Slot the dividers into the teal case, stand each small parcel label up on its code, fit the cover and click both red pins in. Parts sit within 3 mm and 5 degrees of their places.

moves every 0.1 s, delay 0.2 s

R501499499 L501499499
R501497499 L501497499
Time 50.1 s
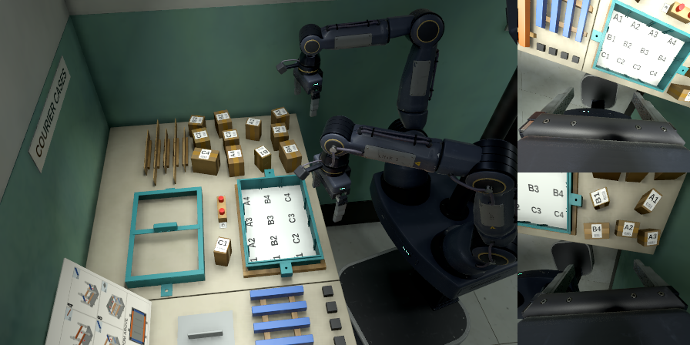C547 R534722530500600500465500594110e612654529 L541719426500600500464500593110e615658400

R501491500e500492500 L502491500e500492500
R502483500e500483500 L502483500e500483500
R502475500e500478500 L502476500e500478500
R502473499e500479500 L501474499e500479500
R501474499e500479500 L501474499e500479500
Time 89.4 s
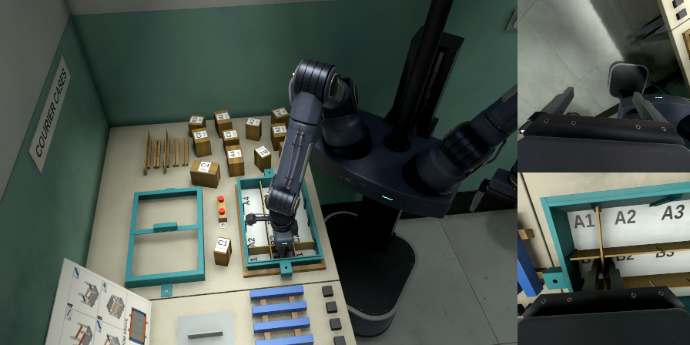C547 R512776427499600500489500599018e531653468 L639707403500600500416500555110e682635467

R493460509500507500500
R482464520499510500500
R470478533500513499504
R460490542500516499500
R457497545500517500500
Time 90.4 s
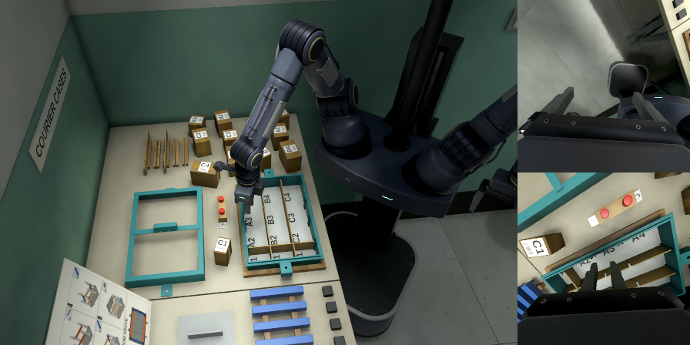C547 R484759457500600499533500594022e521641493 L639707403500600500416500555110e682635467

R457500547501523500500
R456500548500523501500
R456499548500523501500
R456499547500522500500
R456500547500522500500
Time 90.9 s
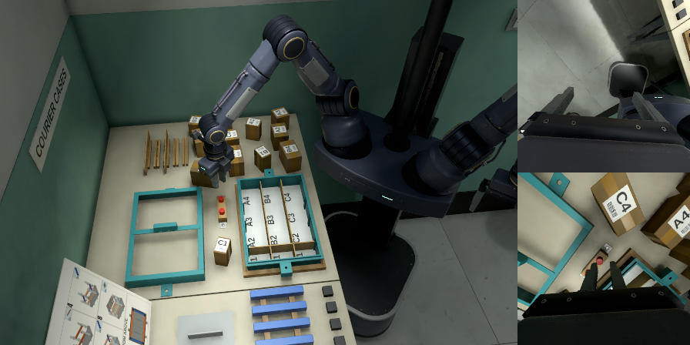C547 R460759482500600500569500572022e511644500 L639707403500600500416500555110e682635467

R456500547500522500500
R457499546500520501500
R456499548500520501500
R457499548500519500500
R458500546500517500500
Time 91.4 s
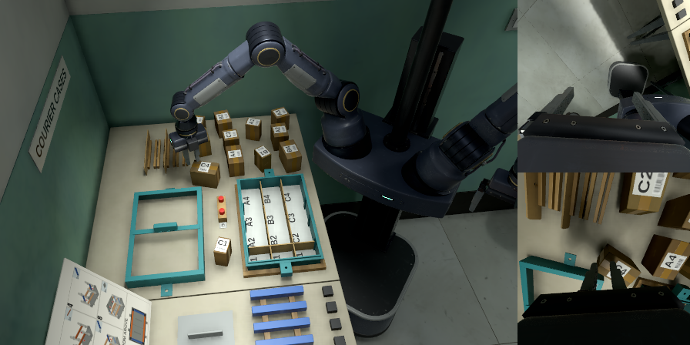C547 R436759507500600500592500540022e497654505 L639707403500600500416500555110e682635467

R457501546500515501500
R464507539500511501500
R471513532500508501500
R484517518500504501500
R494516507
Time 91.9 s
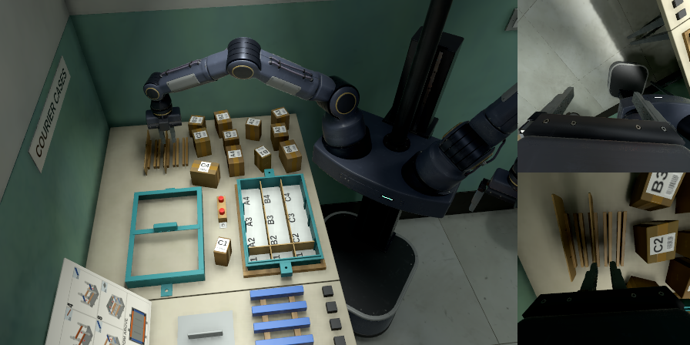C547 R415761530500600500599500514022e483672514 L639707403500600500416500555110e682635467

R499510501
hold
hold
hold
hold
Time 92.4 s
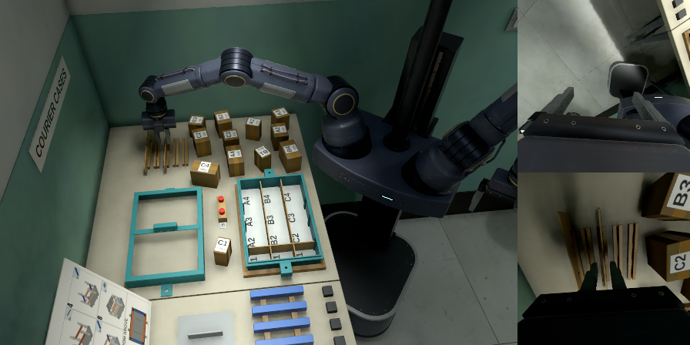C547 R412767533500600500599500511022e481676516 L639707403500600500416500555110e682635467

hold
R502498500
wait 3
R501504500
R501510499
R501517499500501499500
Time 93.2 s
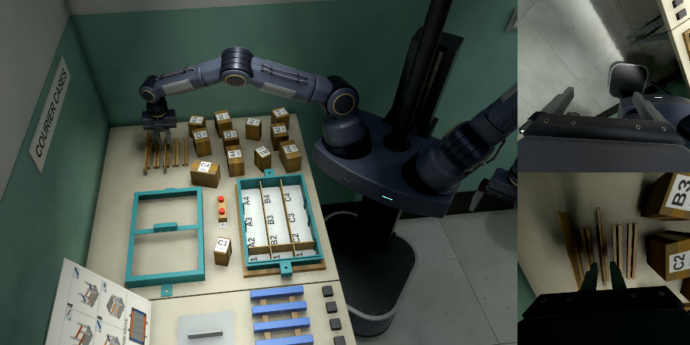C547 R412767533500600500599500511022e481676515 L639707403500600500416500555110e682635467

R501521500
R502518500500500500500
R502512500
R501505500
hold
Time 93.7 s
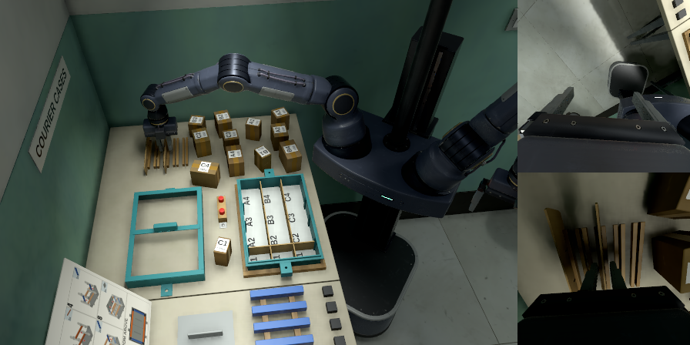C547 R412776532500600500599500511022e479682515 L638707403500600500416500555110e682635467

hold
R502499500500500500478
hold
hold
hold
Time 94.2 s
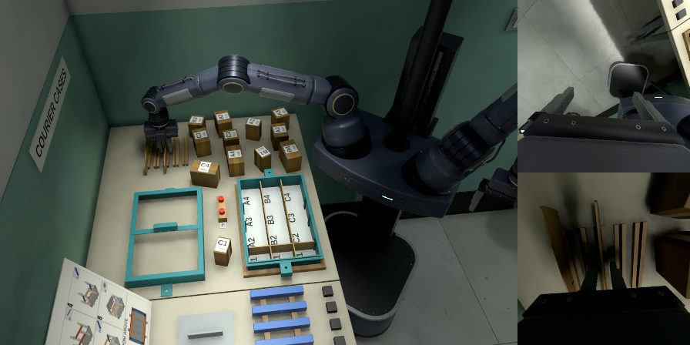C547 R412777532500600500599500511014e479682515 L639707403500600500416500555110e682635467

hold
hold
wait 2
R501491501
R501482501
R502471499
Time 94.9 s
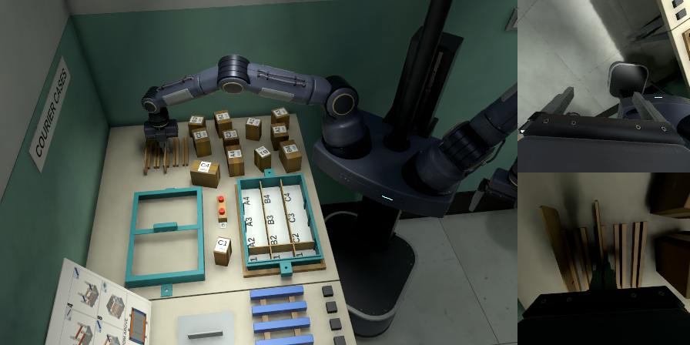C547 R412777532500600500599500511002e479681515 L639707403500600500416500555110e682635467

R506464496
R516459488500497500500
R527462478500493500500
R539473468500488500500
R547488463500483500500
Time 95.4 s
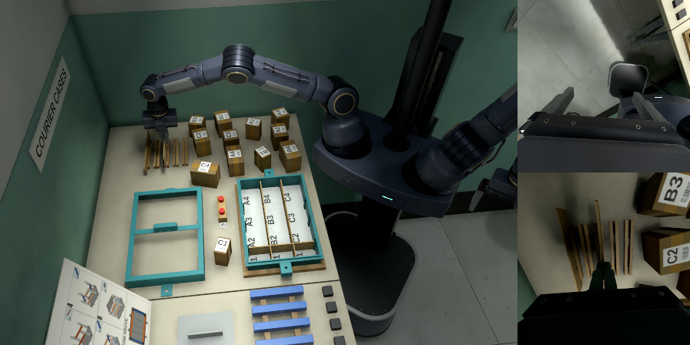C547 R416760529500600500599500514002e487666512 L638707403500600500416500555110e682635467

R550496459500479500500
R549499460500478499500
R550499459500476499500
R550499459500475500500
R551499458500473500500
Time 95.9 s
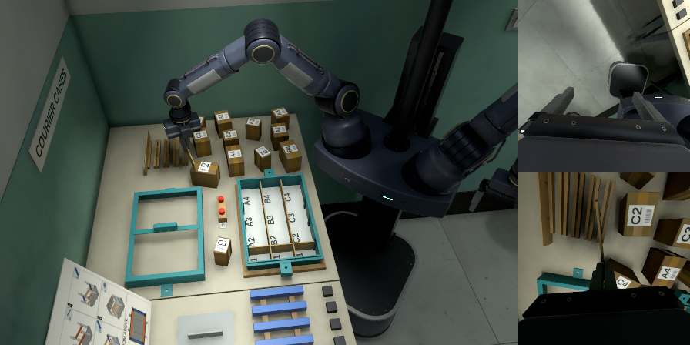C547 R440756508500600500588500547002e504647507 L639707403500600500416500555110e682635467

R550499460500473499500
R549499460500473499500
R550499459500473500500
R549499459500473500500
R550499458500473499500
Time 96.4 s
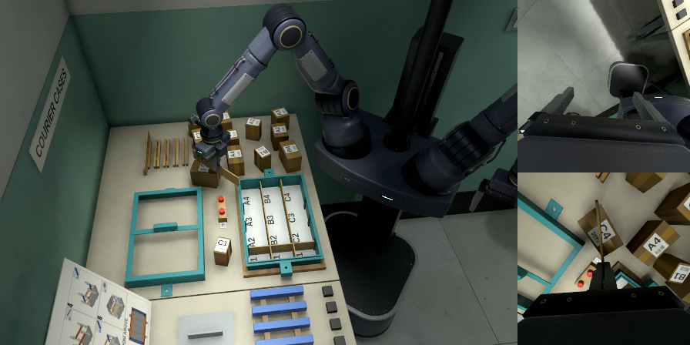C547 R467755486500600500555500583002e517638506 L639707403500600500416500555110e682635467

R550500459500475499500
R549500460499477500500
R550499459499478500500
R548500461500480500500
R543504465500483499500
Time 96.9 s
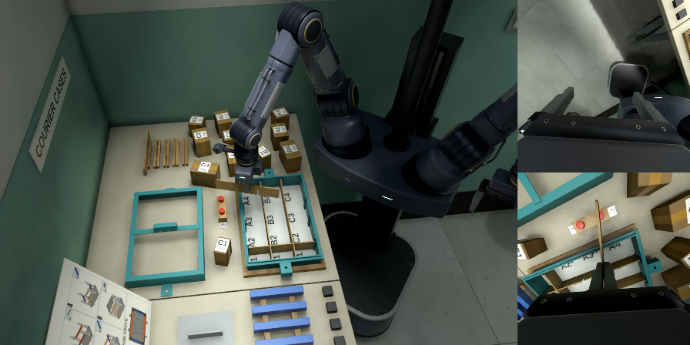C547 R493756464500600500512500599002e526635500 L639707403500600500416500555110e682635467

R535508472500488499500
R522512483
R509514493
R502510499499500500500
hold
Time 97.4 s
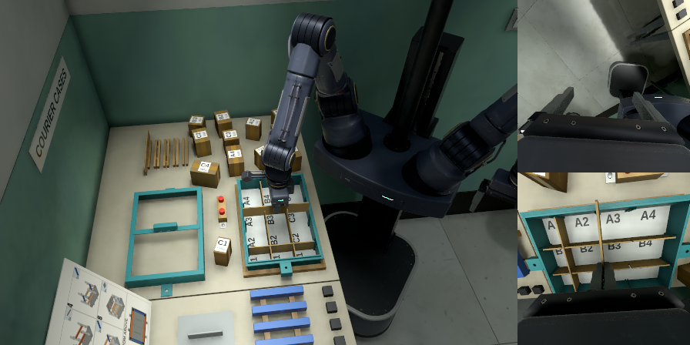C547 R511760449500600501489499599002e530638489 L639707403500600500416500555110e682635467

hold
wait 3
R500500501
R499500502
hold
hold
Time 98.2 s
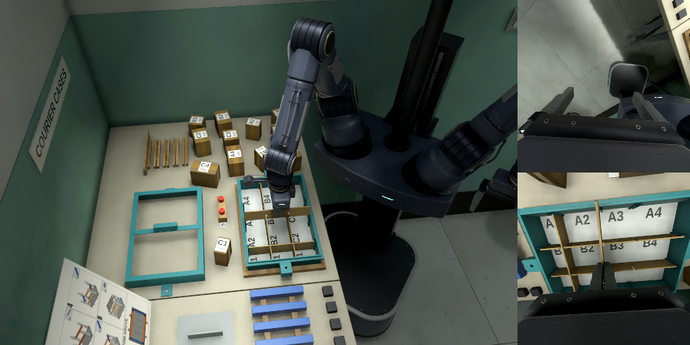C547 R511762449500600500489500599002e530638489 L639707403500600500416500555110e682635467

R500500501
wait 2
R502502501
R503506502
R502510502
R501511501
R500512501
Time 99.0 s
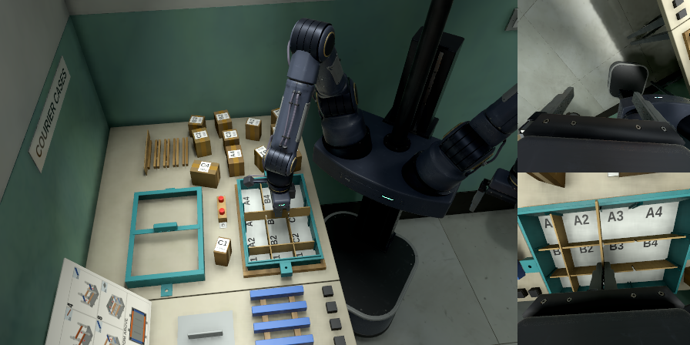C547 R511764449500600500489500599002e529640487 L639707403500600500416500555110e682635467

R500512501
R501513501
R501512501
R500512501
R500512501
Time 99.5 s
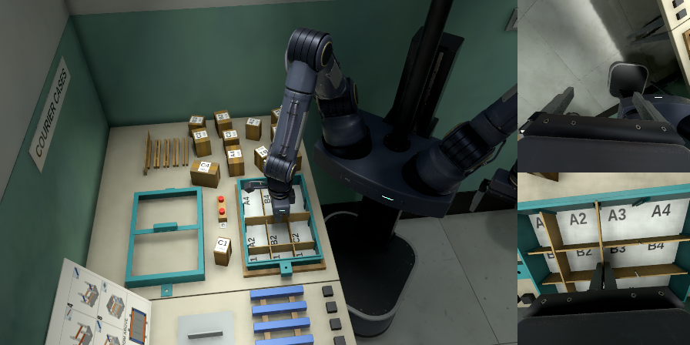C547 R512771449500600500489500599002e528643482 L639707403500600500416500555110e682635467

R500512501
R500509501500500500516
R500505501
hold
hold
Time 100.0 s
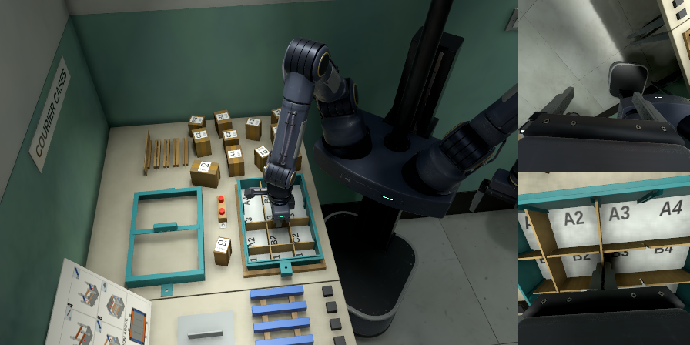C547 R511776449500600500489500599003e526647478 L639707403500600500416500555110e682635467

hold
hold
R500490501
R499480501
R496467504499503500500
R489459509499508500500
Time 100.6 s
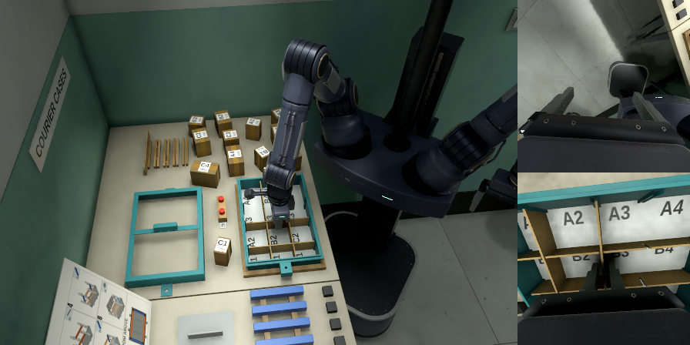C547 R511774449500600500489500599018e527644481 L639707403500600500416500555110e682635467

R474466520500512500500
R458480530500515500504
R449493537499517500500
R446498539499519500500
R446499539499521500500
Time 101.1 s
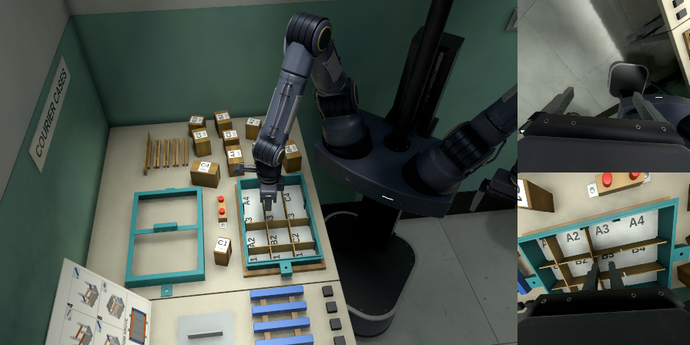C547 R501759456500600499505501600018e527637494 L639707403500600500416500555110e682635467

R445500540499523501500
R444500541499524501500
R444500540499524501500
R444499540499525501500
R446499540499525501500
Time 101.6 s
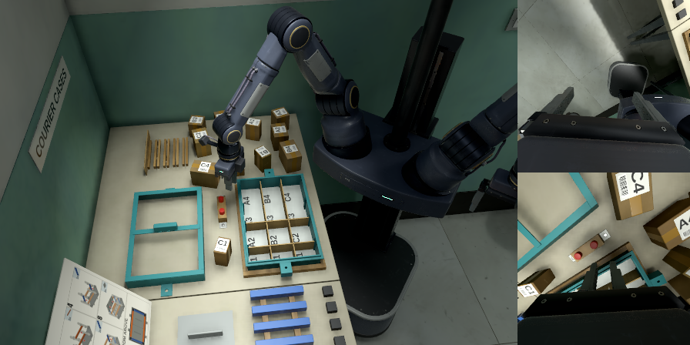C547 R469759479499600497547503588022e513641504 L639707403500600500416500555110e682635467

R446499540499524501500
R445500540500524501500
R444500540500524502500
R445500539499523502500
R446499539499522502500
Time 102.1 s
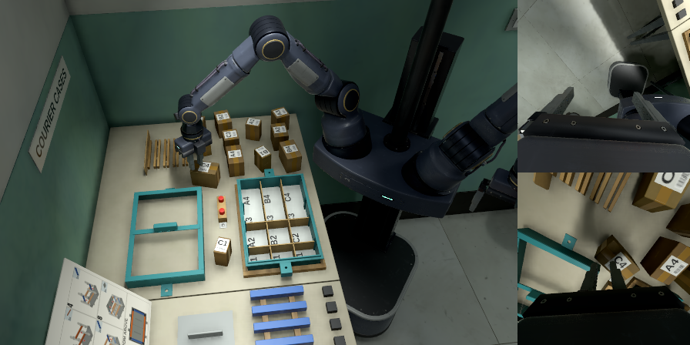C547 R439759500497600497581504558022e499652506 L639707403500600500416500555110e682635467

R446499540500521502500
R446499540500519501500
R448500537500517501500
R454505532500513502500
R461511527500510502500
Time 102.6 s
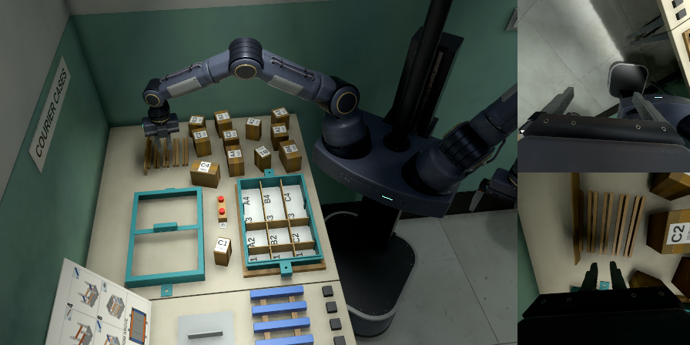C547 R410759521494600498597506523022e483674513 L639707403500600500416500555110e682635467

R474515518
R489517508500502501500
R497512501
hold
R500499500
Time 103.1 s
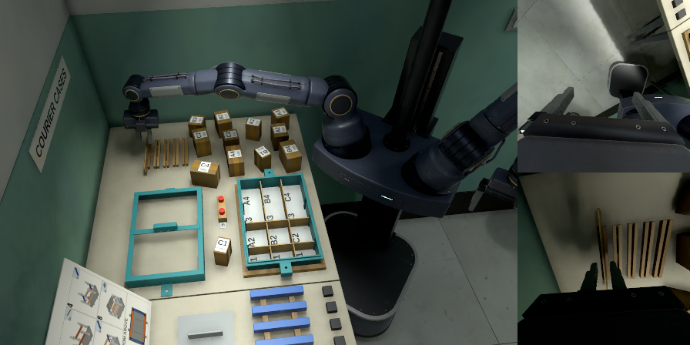C547 R395766531493600499599507511022e476693521 L638707403500600500416500555110e682635467

hold
hold
hold
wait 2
R503498499
hold
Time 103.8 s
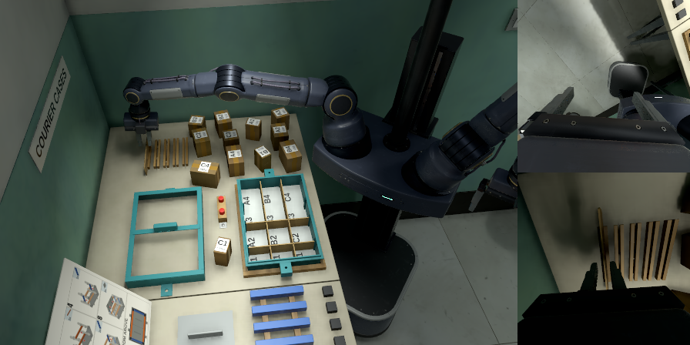C547 R395767531493600499599507511022e476694521 L638707403500600500416500555110e682635467

hold
hold
R501499501
R501504501
R501510500
R501516500
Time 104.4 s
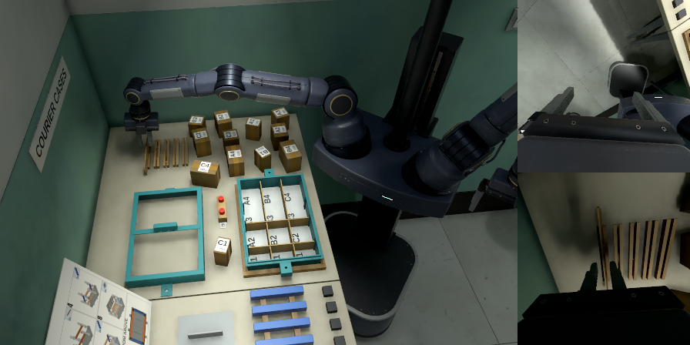C547 R395767531493600499599507511022e476693521 L639707403500600500416500555110e682635467

R501520500
R502518500
R501511500
R501505500
hold
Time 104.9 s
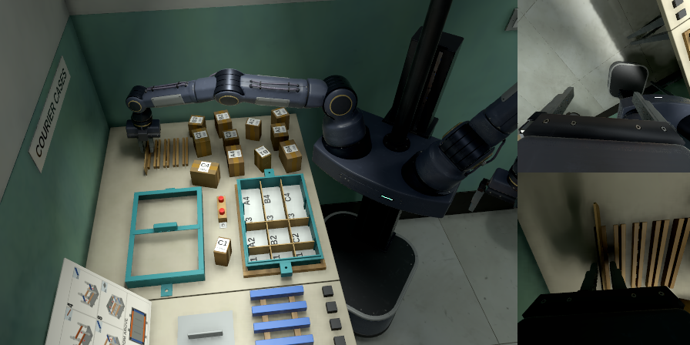C547 R395777530493600499599507511022e475699521 L638707403500600500416500555110e682635467

hold
R502498501500500501478
hold
R501498500
hold
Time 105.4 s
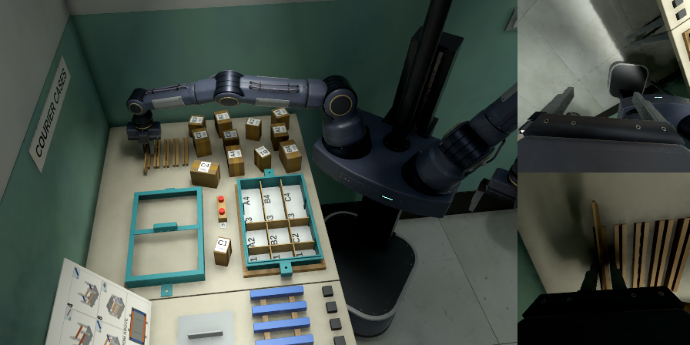C547 R395778531492600499599508511020e475698521 L638707403500600500416500555110e682635467

hold
hold
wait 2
R502492500
R502483500
R503470500
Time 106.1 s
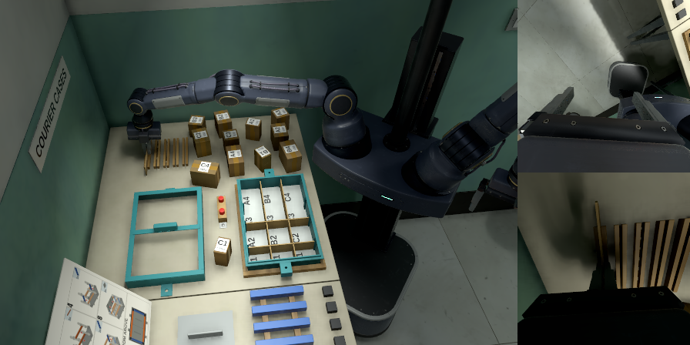C547 R395777530492600499599508511002e475697520 L638707403500600500416500555110e682635467

R506462498500499500500
R518458490500497500500
R531461482500493499500
R545473475500488499500
R553488471500483499500
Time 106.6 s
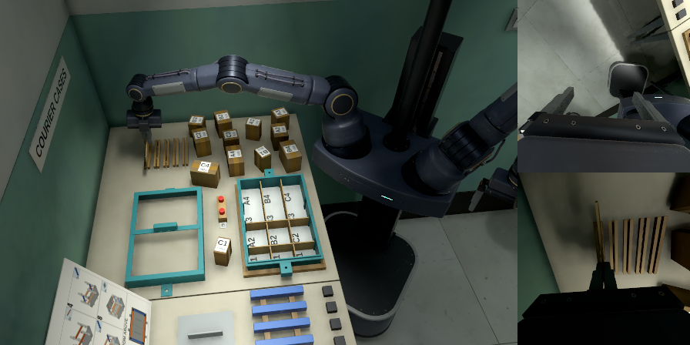C547 R402758526492600499598508516002e481677516 L638707403500600500416500555110e682635467

R558496469501480499500e534452484
R558499469501478498500e532461488
R559500468501476498500
R559500468501474498500
R558500469501473498500
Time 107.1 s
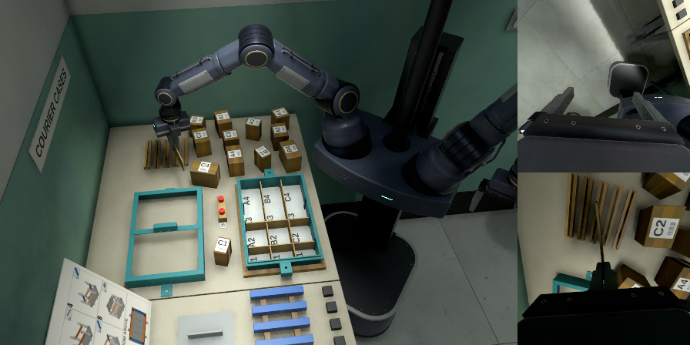C547 R431756510494600497586506551002e499652509 L639707403500600500416500555110e682635467

R559500468501472498500
R558499468501473498500
R558499469501473498500
R558499469501473499500
R558500468501473499500
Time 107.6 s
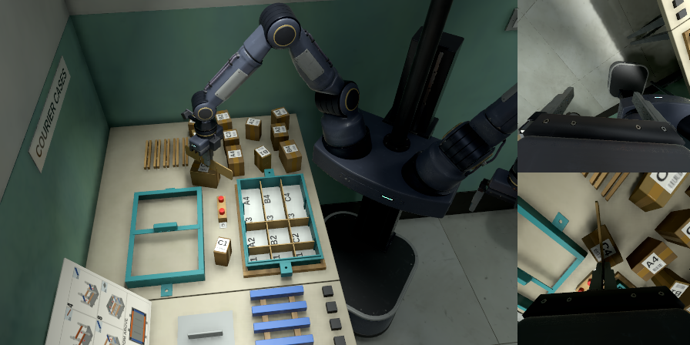C547 R461756493498600497551503586002e513640510 L639707403500600500416500555110e682635467

R556499469501475499500
R557499469501476499500
R556499470501479499500
R555500470501480500500
R550504473501483500500
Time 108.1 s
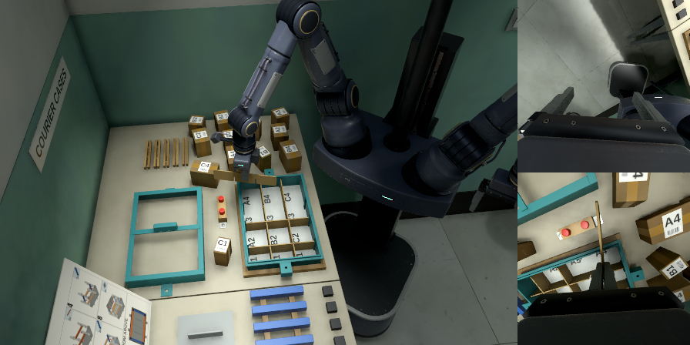C547 R492756476500600499508501600002e524634509 L639707403500600500416500555110e682635467

R540508479500488499500
R525513486500494499500
R511515494
R503510499
R500503501
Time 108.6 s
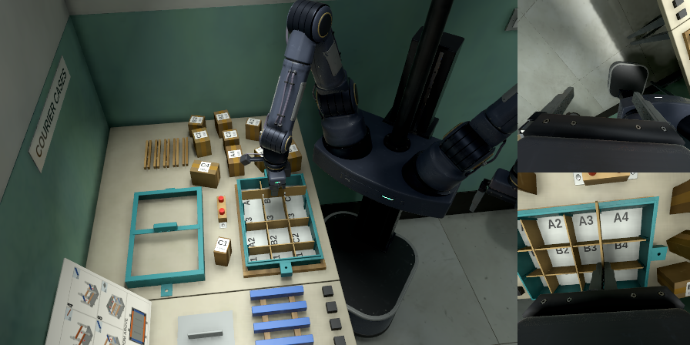C547 R509761466500600501489499599002e528634500 L639707403500600500416500555110e682635467

hold
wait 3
R500500501
R499501502
hold
hold
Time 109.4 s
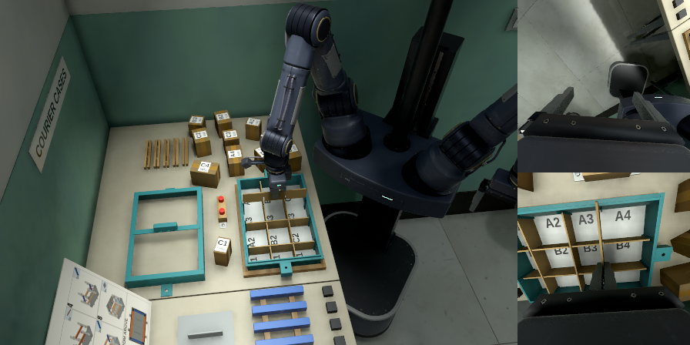C547 R509762466500600500489500599002e528635499 L639707403500600500416500555110e682635467

hold
R501503502
R501506502
R501510502
R501512501
R501513501
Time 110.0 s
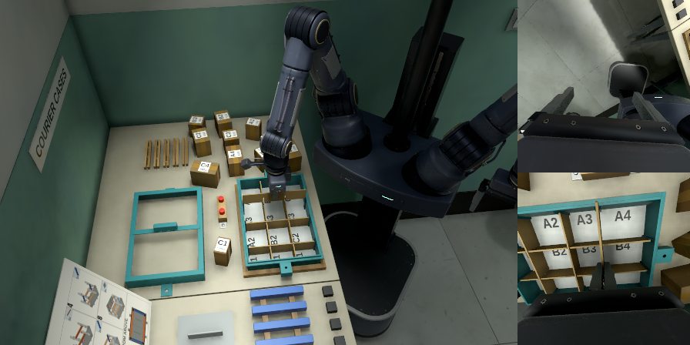C547 R509765466500600500489500599002e527636497 L639707403500600500416500555110e682635467

R501512501499500500500
R500512502
R500512502
R500512502
R500512502
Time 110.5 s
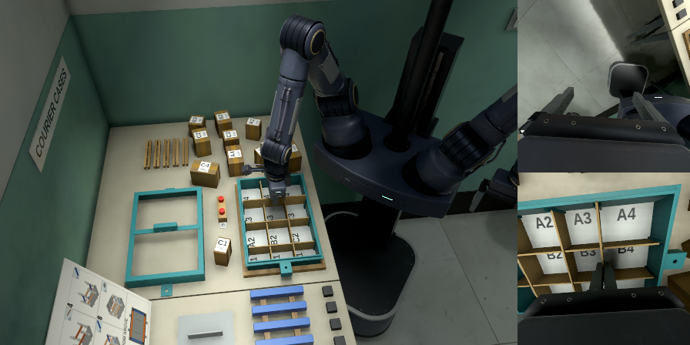C547 R509771466500600499489501599002e524640492 L639707403500600500416500555110e682635467

R500512502
R500510502501500500516
R500506502
hold
hold
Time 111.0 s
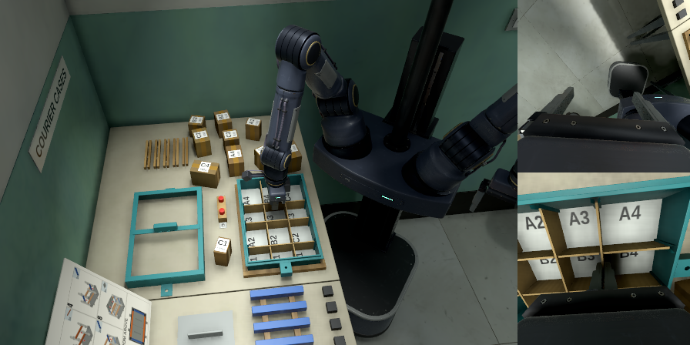C547 R509776466500600500489500599002e522643487 L639707403500600500416500555110e682635467

hold
hold
hold
hold
hold
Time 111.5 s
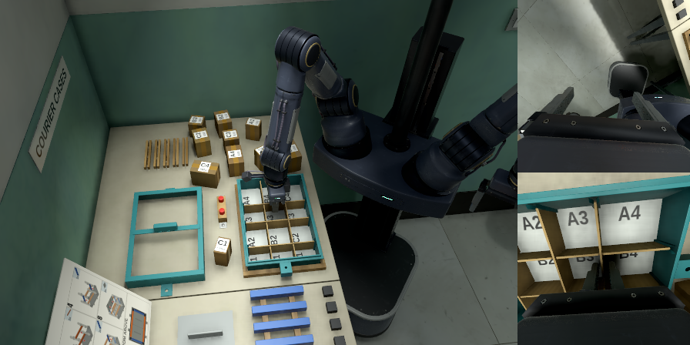C547 R509777466500600500489500599018e521644487 L639707403500600500416500555110e682635467

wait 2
R501490501
R500480500
R495470495499502500500
R488465487500504500500
R475470473500506500500
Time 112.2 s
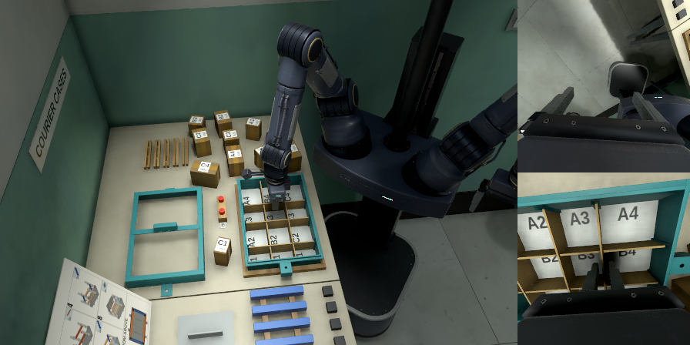C547 R509772466500600500489500599018e524639493 L639707403500600500416500555110e682635467

R464480460500509500540
R457487452500511500540
R455488450500512500540
R455488451500511500540
R456488452499510501540
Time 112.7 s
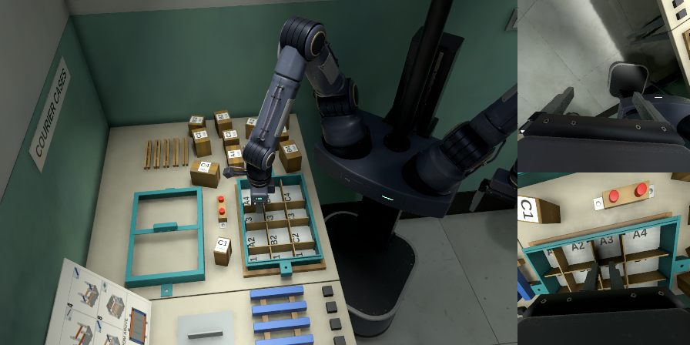C547 R492759447500600500504500600028e522643487 L639707403500600500416500555110e682635467

R460491456499509501528
R465495463499507501500
R477504476
R489511489499501500500
R497509498
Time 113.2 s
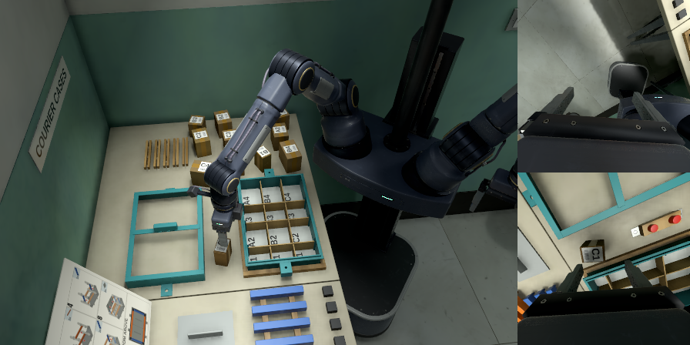C547 R471755424500600500520500598077e516657474 L639707403500600500416500555110e682635467

R500504500
hold
hold
R500499501
hold
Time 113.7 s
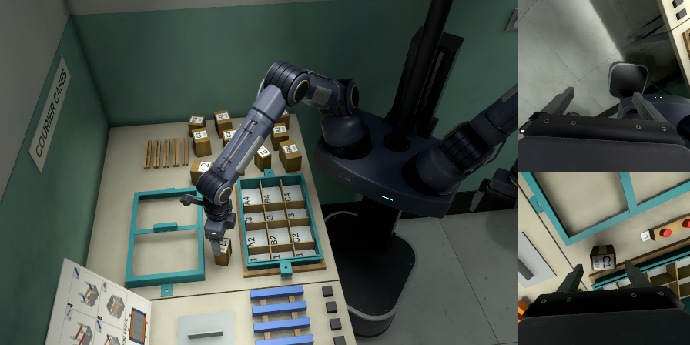C547 R470759423500600500521500598077e515659473 L639707403500600500416500555110e682635467

R500501501
R500509501
R500518500
R500522500
R501520500500500501500
R501512501
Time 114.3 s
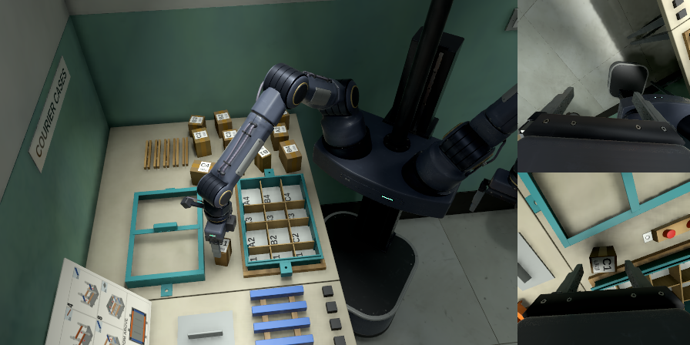C547 R470764423500600500521500598077e513662471 L639707403500600500416500555110e682635467

hold
hold
R500499501500500500473
hold
hold
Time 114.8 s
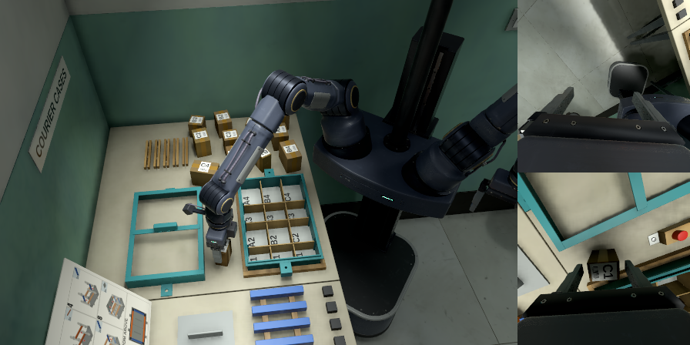C547 R470769422499600500521500598077e513664470 L639707403500600500416500555110e682635467

hold
hold
hold
hold
R500499501500500500497
R500499501500500500497
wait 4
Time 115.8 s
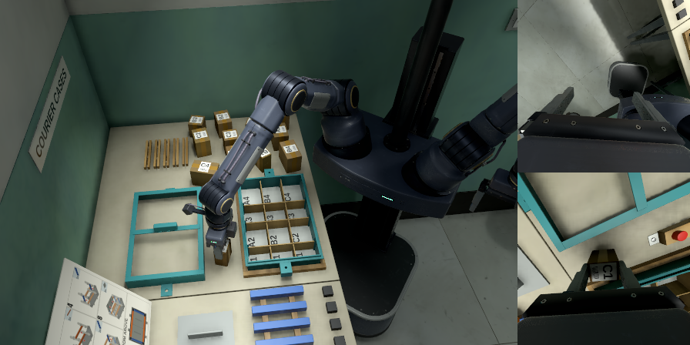C547 R470769422500600500521500598053e513664470 L639707403500600500416500555110e682635467

R501491501
R502479501
R505462501
R512452501500498500500
R526457501500487500500
R538472501500474500500
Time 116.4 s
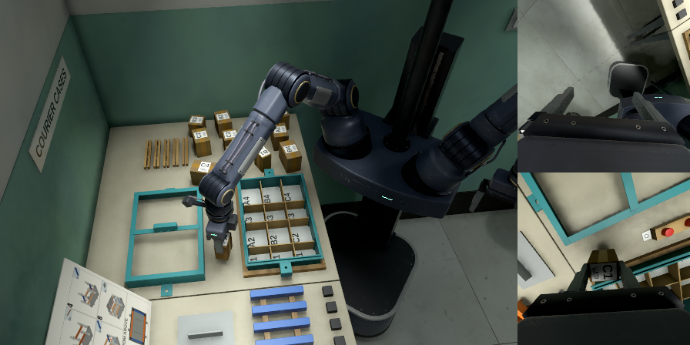C547 R472755422499600500520500598053e517656474 L639707403500600500416500555110e682635467

R542486500500466500500
R539495501501463500500
R537499501501462500500
R536499500500462500500
R535499500500462499500
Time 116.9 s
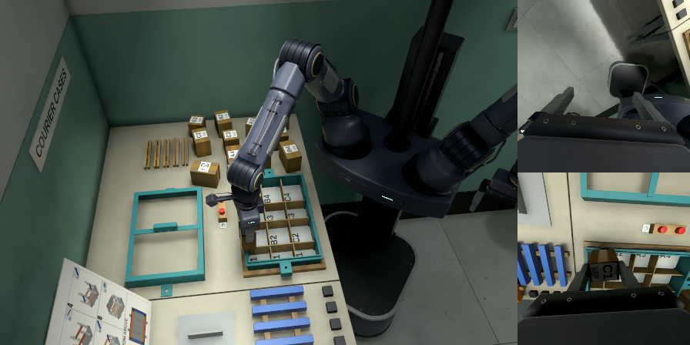C547 R492747422499600500461500592053e524646481 L639707403500600500416500555110e682635467

R535499500500462499500
R535499500500461500500
R535498501500462500500
R537499501500463500500
R538499500500463500500
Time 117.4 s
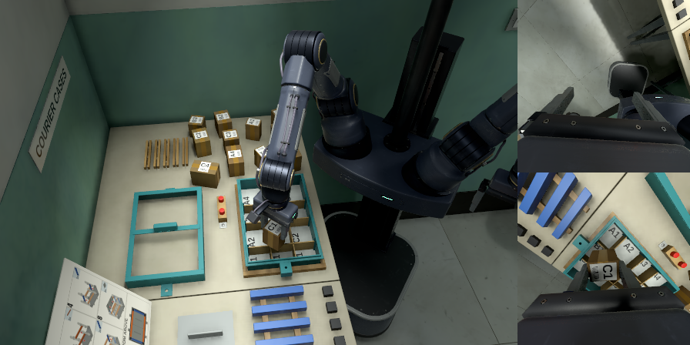C547 R511747422499600500410500544053e526643485 L639707403500600500416500555110e682635467

R540501500500465500500
R539505501500470499500
R528511501500482499500
R513514501500493500500
R504510501
